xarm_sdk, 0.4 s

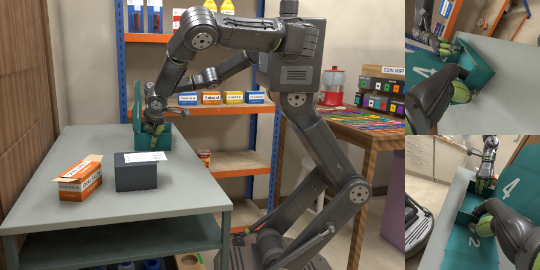R 493 -161 33, -29 25 -92, 7 97 25, 0, tips 12 44 122, 23 55 126, 6 57 126, -11 43 57, -22 41 50. L 502 52 28, 29 -3 -96, 8 100 0, 5, tips 17 -36 125, 24 -58 125, 6 -55 125, -10 -44 55, -22 -42 51. Base. Camera 343 1208 372, -2 -97 -26, -100 2 2
right.set_servo_cartesian([493.0, -160.8, 33.1, 165.1, -17.1, -179.4])
right.set_gripper_position(0)
right.move_thumb(11.7, 43.7, 122.1)
right.move_index(23.1, 55.4, 125.7)
right.move_middle(5.9, 57.0, 126.3)
right.move_ring(-10.8, 43.2, 56.6)
right.move_little(-21.7, 41.1, 50.4)
left.set_servo_cartesian([502.2, 51.7, 27.8, -179.8, 17.1, 175.4])
left.set_gripper_position(46)
left.move_thumb(17.1, -36.5, 124.7)
left.move_index(23.8, -57.7, 125.4)
left.move_middle(6.4, -55.5, 124.8)
left.move_ring(-9.8, -43.7, 54.7)
left.move_little(-22.3, -42.4, 51.4)
base.move(0.0, 0.0, 0.0)

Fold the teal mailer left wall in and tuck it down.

right.set_servo_cartesian([491.0, -162.4, 29.2, 165.8, -18.9, -179.6])
right.move_thumb(15.8, 50.4, 120.1)
right.move_index(22.0, 48.7, 123.3)
right.move_middle(5.6, 48.8, 122.7)
right.move_ring(-10.7, 42.4, 55.7)
right.move_little(-21.1, 40.5, 52.0)
left.set_servo_cartesian([502.6, 52.1, 24.7, -179.7, 16.8, 175.5])
left.set_gripper_position(2)
left.move_thumb(16.1, -46.8, 121.4)
left.move_index(22.8, -53.4, 123.3)
left.move_middle(6.1, -51.3, 122.6)
left.move_ring(-9.9, -42.6, 56.4)
left.move_little(-21.8, -42.3, 51.3)
base.move(0.0, 0.1, 0.0)
